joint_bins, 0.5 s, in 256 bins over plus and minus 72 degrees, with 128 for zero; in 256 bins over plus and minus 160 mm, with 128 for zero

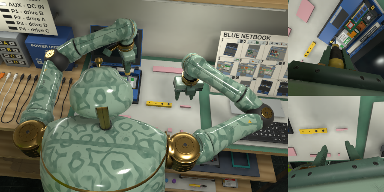R joints 105 65 -71 129 147 -129 102, 418 -268 971, 6 2 -100, 17 -98 -1, 52. L joints 110 6 -72 79 147 -141 -115, 520 -6 1016, 1 0 -100, 90 43 1, 29. Torso joints 209. Base. Camera -246 -124 1842, 60 3 -80, 8 -100 3

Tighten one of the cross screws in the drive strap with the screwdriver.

128 128 128 128 128 128 128 120 130 129 126 128 128 131 122 1 127 128 128 128
